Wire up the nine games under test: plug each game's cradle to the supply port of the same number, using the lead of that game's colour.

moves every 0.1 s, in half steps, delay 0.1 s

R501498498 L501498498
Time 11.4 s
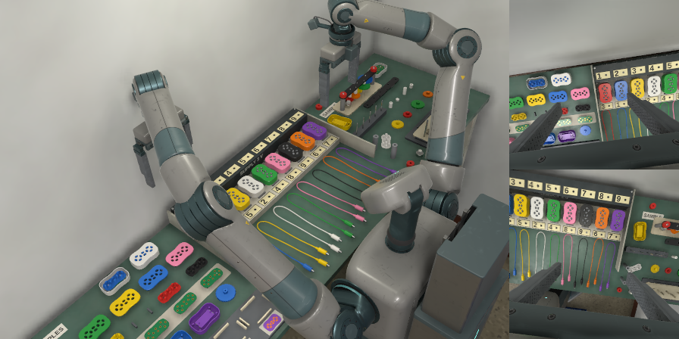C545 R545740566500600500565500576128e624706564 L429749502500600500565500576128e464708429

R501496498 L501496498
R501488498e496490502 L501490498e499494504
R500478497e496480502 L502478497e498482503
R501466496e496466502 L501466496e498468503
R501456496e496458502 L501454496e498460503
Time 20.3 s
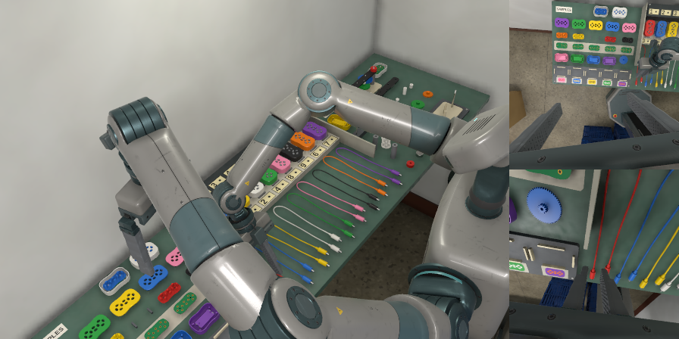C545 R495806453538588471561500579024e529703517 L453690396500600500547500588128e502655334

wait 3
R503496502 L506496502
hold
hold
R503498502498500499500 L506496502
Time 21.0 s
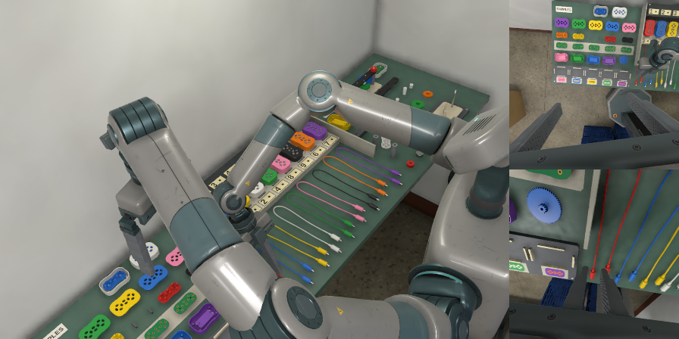C545 R495806453538588471561500579024e529702517 L453690396500600500547500588128e502655334

hold
hold
R503498500
R513502492495500496500
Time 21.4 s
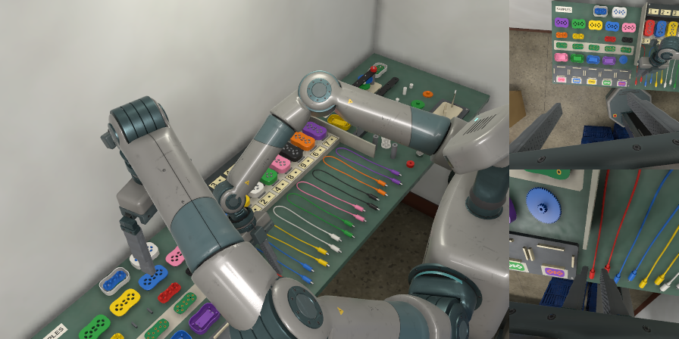C545 R495806453539587470561500579024e529703517 L453689396500600500547500588128e502655334

R531514476486500485500
R546526465478500473500
R552534461474500465500e485598504
R544534468477500470500
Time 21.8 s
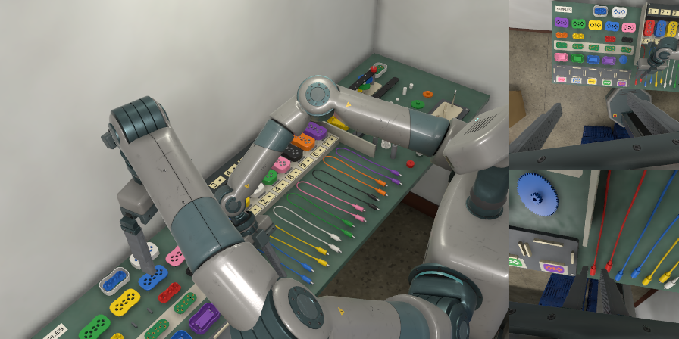C545 R499808450545582465561500579024e528709518 L454689396500600500547500588128e502655334

R534530475486500482500
R522524487
R512516494
R506512499
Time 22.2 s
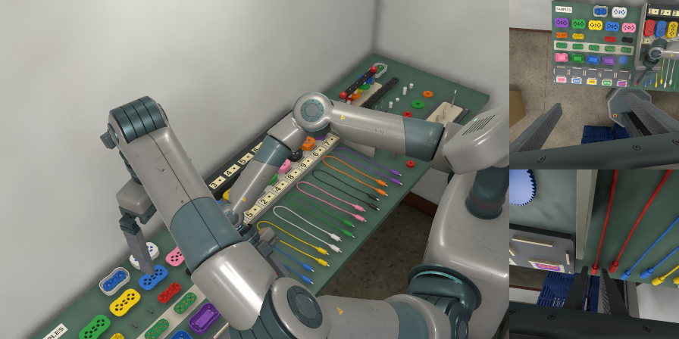C545 R505814445555571457561500579024e526721519 L453689396500600500547500588128e502655335

hold
R502502501
hold
R502502501500500500476
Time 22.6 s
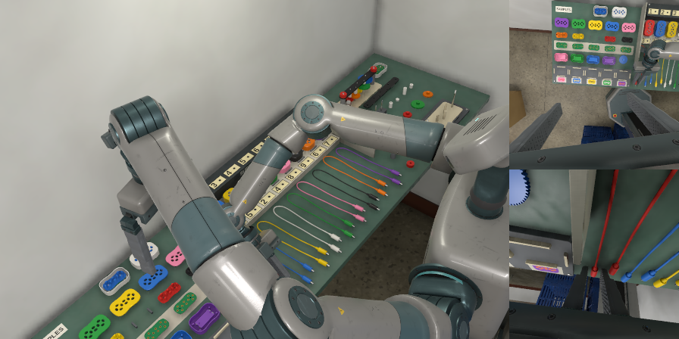C545 R506815445556571457561500579024e526722519 L453689396500600500547500588128e502655335

hold
hold
hold
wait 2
R499486504510500513500
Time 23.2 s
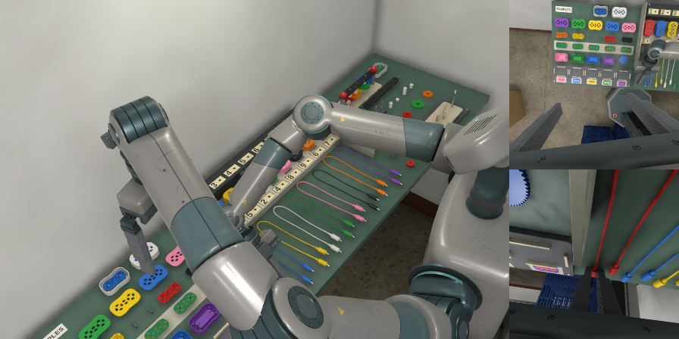C545 R506815445556570456561500579011e526722519 L453689396500600500547500588128e502655335

R493468510521502526500
R482446521528502536500
R470438533530502537500e522370484
R461438546530500537500e525376476
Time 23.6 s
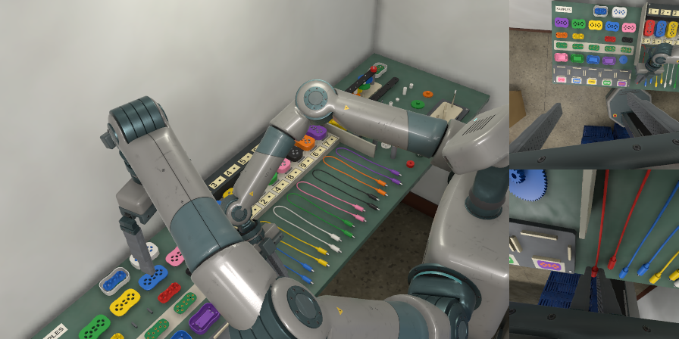C545 R503808448542585467562500578011e529704518 L453689396500600500547500588128e502655335

R453444552528500536500e526390472
R447454557529500534500e525410476
R445460559529500534500e525430486
R444466561531500536500e521444488
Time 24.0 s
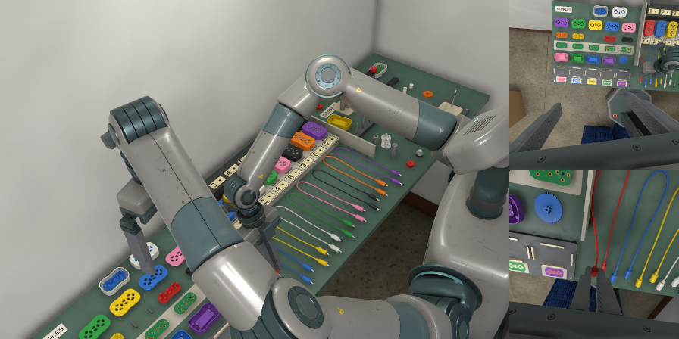C545 R495800456524595481562500578011e533689515 L453689396500600500547500588128e502655335

R443470562530500537500e520454493
R443472562530500537500e518458489
R442476564530502537500e514470491
R442480564530502537500e510482497
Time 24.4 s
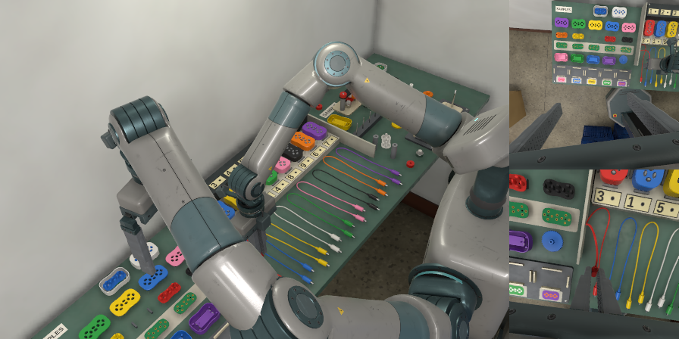C545 R483795469500600501563499578011e537678513 L453689396500600500547500588128e502655335

R441484565530500537500e504494501
R439488564530500537500e499504504
R439494564530500537500e494514505
R440502563530502537500e487528510
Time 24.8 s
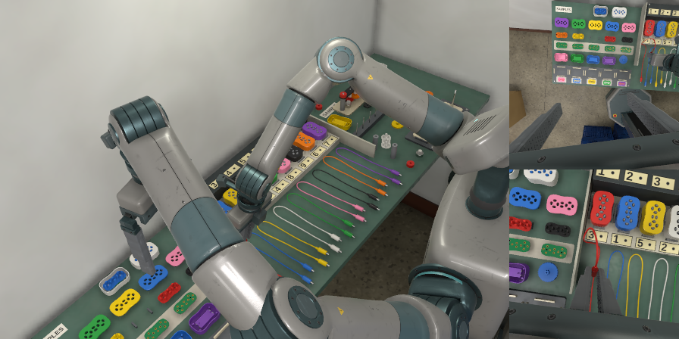C545 R472793480478596519563499577011e538678514 L453689396500600500547500588128e502655335

R440508563530502537500e482542514
R445526559530500537500e474562515
R454540551530500537500e466582515
R470546533531500538500e463596510
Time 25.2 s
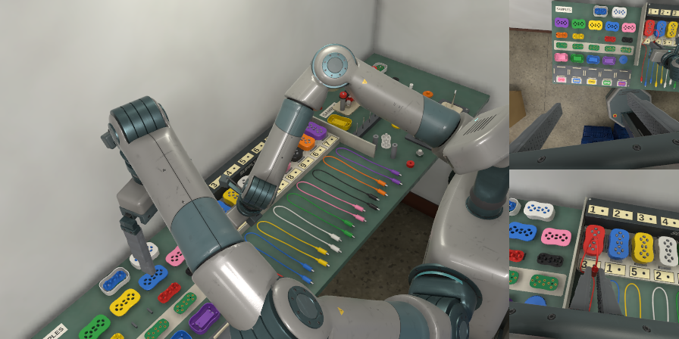C545 R462797491459584535564499577011e534687516 L453689396500600500547500588128e502655335

R486540515528500536500e463598502
R496526502521500526500e474572498
hold
hold
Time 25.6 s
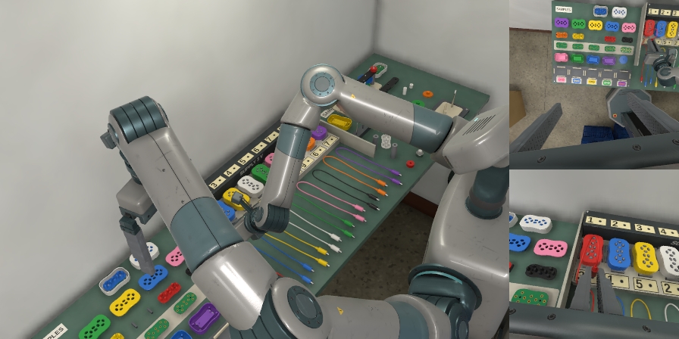C545 R460803492446571546564500577011e530699517 L453689396500600500547500588128e502656335

hold
hold
R502506504
R500514503
R500518503
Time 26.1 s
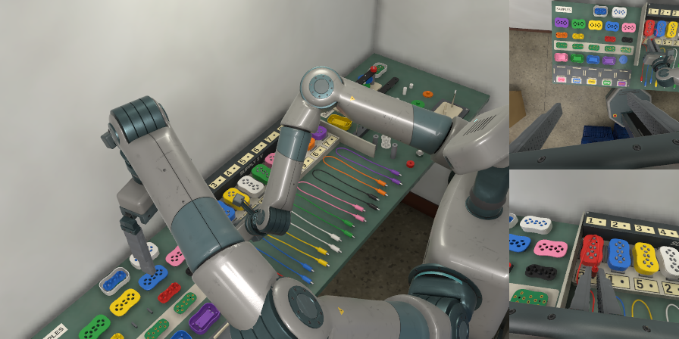C545 R460803492446571546564500577011e530700517 L453689396500600500547500588128e502656335

R502518501
R504520501e494530505
R504524501e494538511
R503528502e495546516
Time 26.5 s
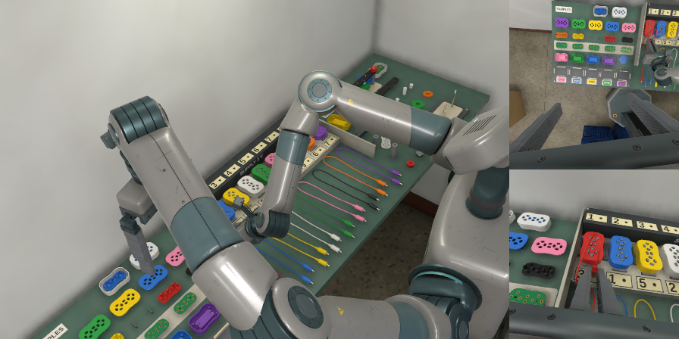C545 R460806493446570546564500577011e529704518 L453689396500600500547500588128e502655335

R503534502e495548516
R503534502
R502526501
R503512502
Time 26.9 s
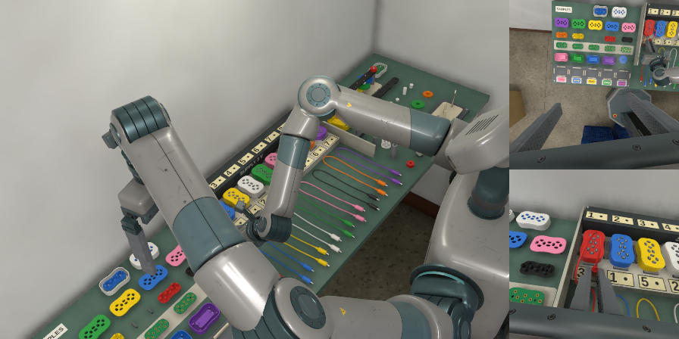C545 R460808493444569547564500576011e528708519 L454689396500600500547500588128e502655335

R503502502
R504500501
R504500501497500498500
hold
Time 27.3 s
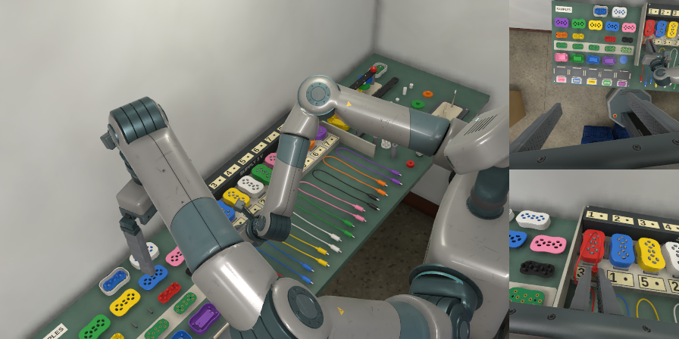C545 R460808493445570546564500577011e529708520 L453690396500600500547500588128e502655335

hold
hold
R504500501500500500513
hold
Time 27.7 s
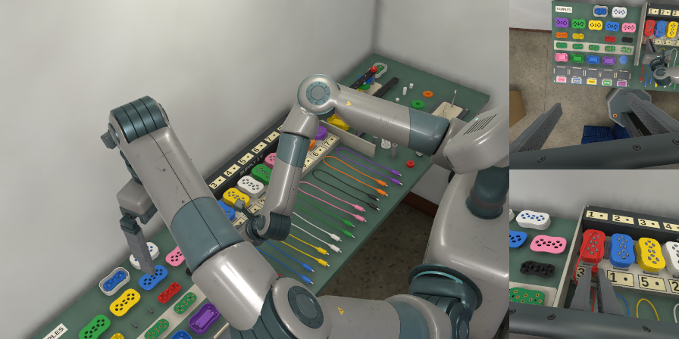C545 R460808493445570546564500577011e529708520 L453689396500600500547500588128e502655335

hold
hold
R504494498497500498500
R512484491490500487500
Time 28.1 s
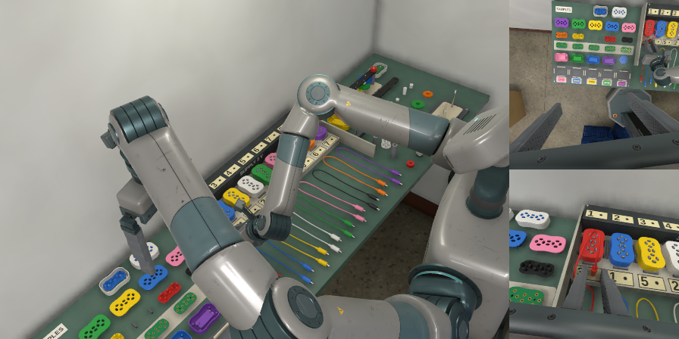C545 R460808493446570546564500577024e529707520 L453689396500600500547500588128e502655334

R525474484481500476500
R539466472474500468500
R550462463469500464500
R558466459468500463500
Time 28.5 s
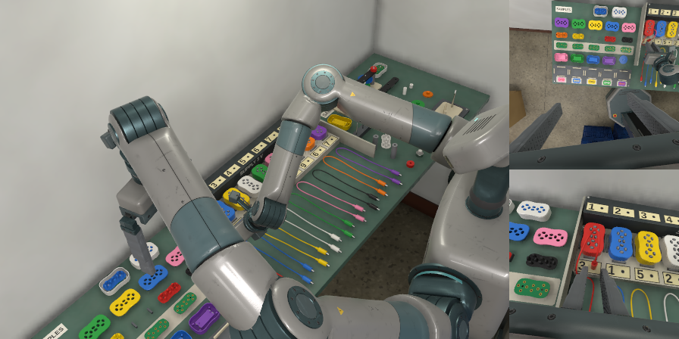C545 R465803488459584535564500577024e533702525 L453689396500600500547500588128e502655334

R561470459468500463500
R564478461469500464500
R567482461469500464500
R570490463469500464500
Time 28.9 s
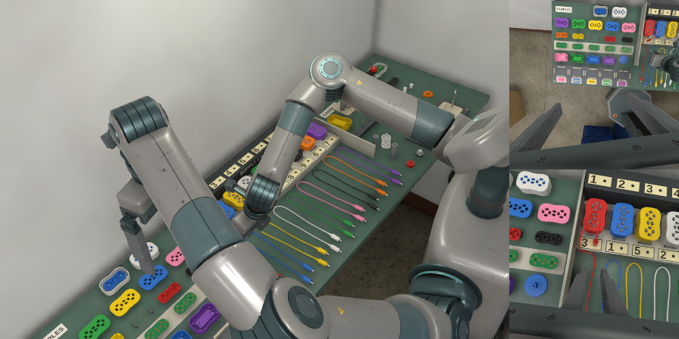C545 R475799482476595520564500577024e536700530 L453689396500600500547500588128e502655334

R571494466469500464500
R572498467469500464500
R572502467470500463500
R572506467470500463500
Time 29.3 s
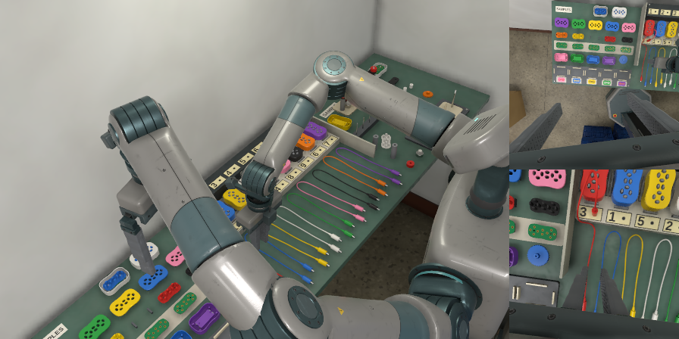C545 R488799475500600500564500577024e539705538 L453689396500600500547500588128e502655334

R571512469469500464500e507554528
R572518471469500464500e508562529
R569522472469500464500e506568525
R560528473468500463500e501576516
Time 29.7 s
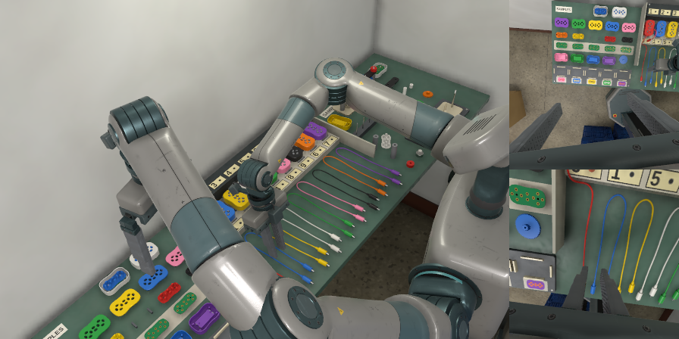C545 R501802469522596481564500577024e541715543 L453689396500600500547500588128e502656334

R548528476471500466500e497578508
R529520484481502476500
hold
R507502498497500498500
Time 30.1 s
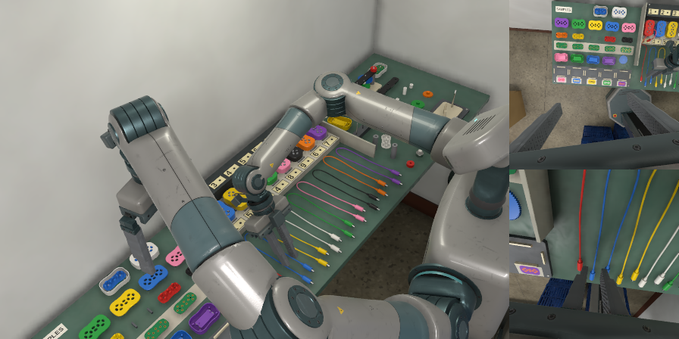C545 R506805466536588469565500576024e541724545 L453689396500600500547500588128e502656335

hold
hold
R522508484490500487500
R542518467481500476500
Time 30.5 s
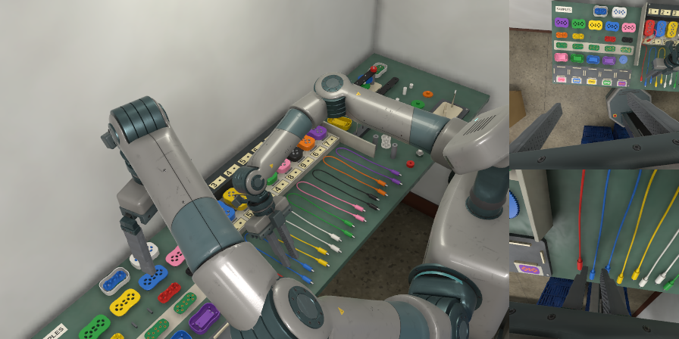C545 R507806465538587468565500576024e541726545 L453689396500600500547500588128e502656335

R554530458472500467500
R550534460472500467500
R537534470480500477500
R526530479
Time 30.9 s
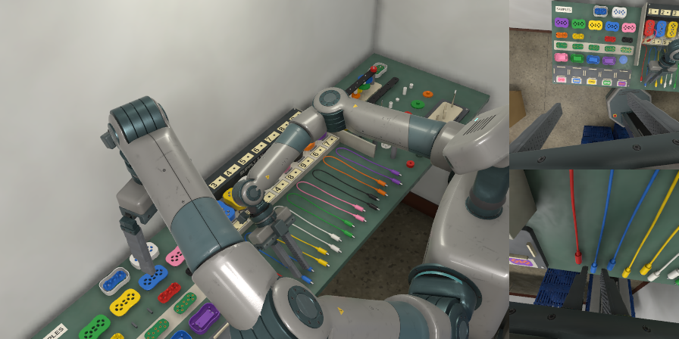C545 R516812458553572455564500576024e541741544 L453689396500600500547500588128e502656335

R514520491
R508512496
hold
R502502501
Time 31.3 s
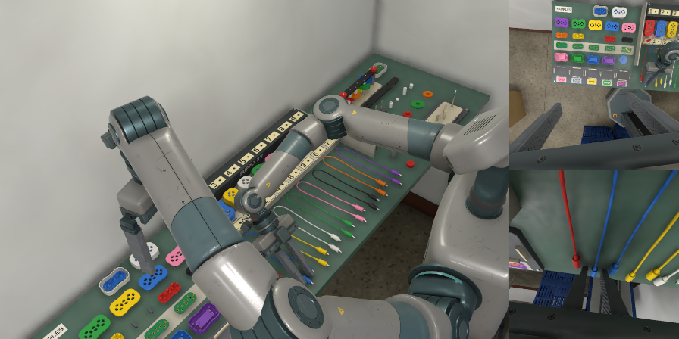C545 R517815457554571454564500577024e541743543 L453689396500600500547500588128e502656335

R502502501500500500476
hold
hold
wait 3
R499486504510500513500
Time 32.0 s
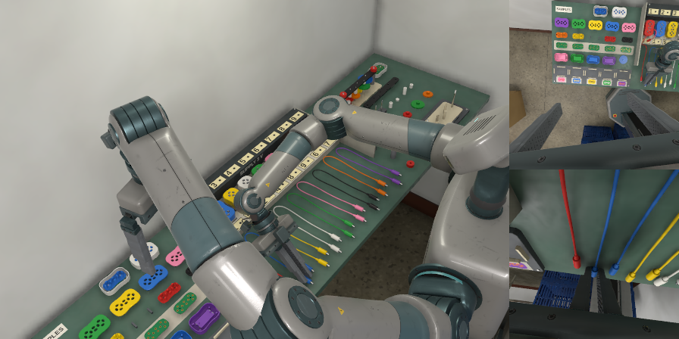C545 R517815457554570454564500577011e541744543 L453689396500600500547500588128e502656335

R494468511521500526500e498428509
R480446523529500534500e499392512
R469436534531500536500
R458440546531500536500
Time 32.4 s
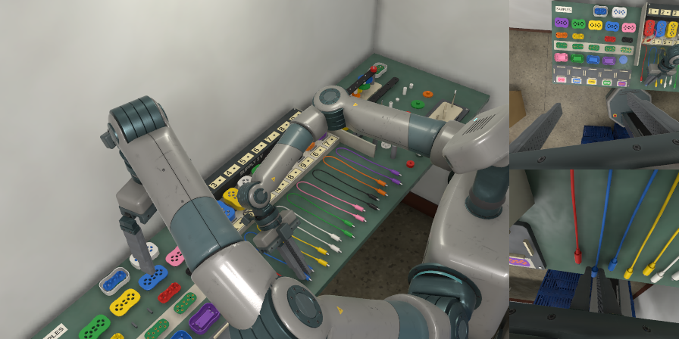C545 R515810459545580462564500576011e541733545 L453689396500600500547500588128e502655334

R452446554529500534500
R448454559529500534500
R447460560529500534500
R444466561531500536500e510424493
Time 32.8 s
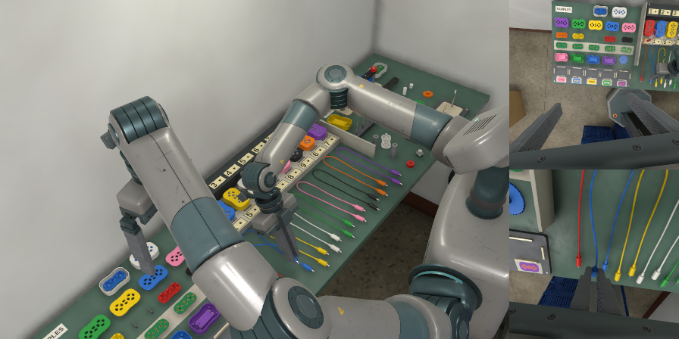C545 R506800469524595480565500576011e543713546 L453689396500600500547500588128e502655335

R443470562531500536500e510428490
R442474564531500536500
R442476564530500537500
R441480565530500537500
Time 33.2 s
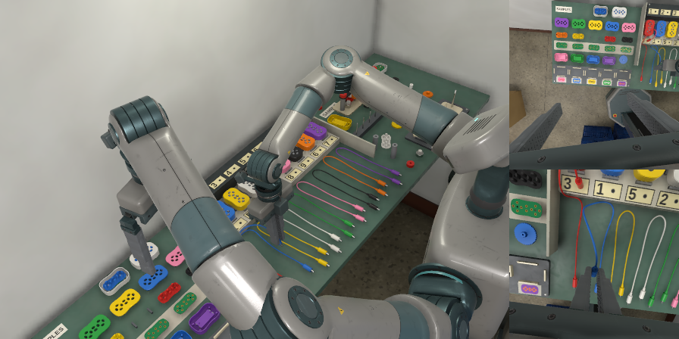C545 R495795480503600498565500576011e545701544 L453689396500600500547500588128e502655334

R441484565531500536500
R438490566531500536500
R439494564531500536500
R439500564530500537500e493486482
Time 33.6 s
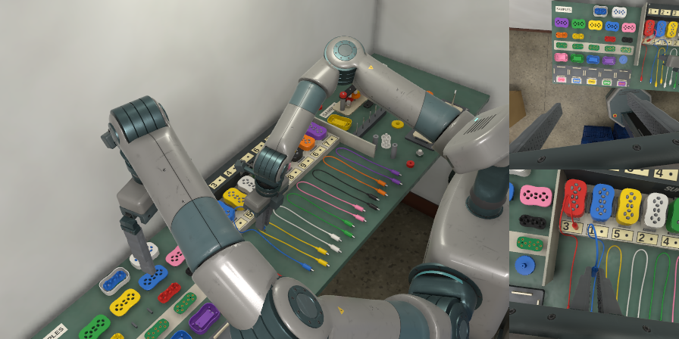C545 R484793491481597516565500576011e546696542 L453689396500600500547500588128e502655334

R442508564530500537500
R447526560531500536500
R454540551531500536500
R470546533531500536500
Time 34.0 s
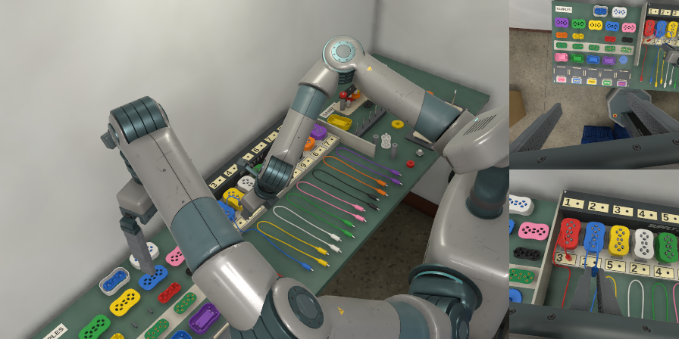C545 R475795501464588531565500576011e544695540 L453689396500600500547500588128e502655335

R485540516529500534500
R498526503521498526500
hold
hold
